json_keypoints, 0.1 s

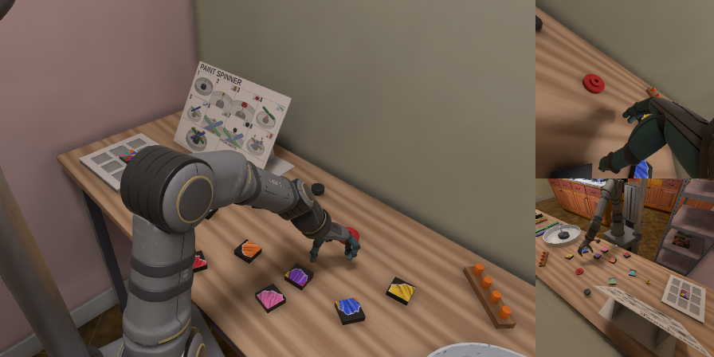R 472 109 903, -1 0 -100, 94 -34 -1, 69, tips 13 -1 105, 18 80 106, 3 80 105. Base. Camera 24 -311 1556, 44 67 -60, 85 -53 2
{"arm": {"points": [473.0, 108.9, 1023.1, 430.5, 124.5, 903.4, 513.9, 94.3, 902.7], "thumb": [12.8, -1.5, 104.6], "index": [17.8, 79.9, 105.6], "middle": [3.2, 79.7, 105.3]}, "base": [0.0, 0.0, 0.000]}

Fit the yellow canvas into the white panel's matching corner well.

{"arm": {"points": [504.8, 70.7, 1022.8, 459.9, 76.2, 903.2, 548.0, 65.5, 902.5], "thumb": [12.9, -1.9, 104.6], "index": [17.7, 80.3, 105.5], "middle": [3.3, 79.4, 105.1]}, "base": [-0.1, -0.1, 0.000]}
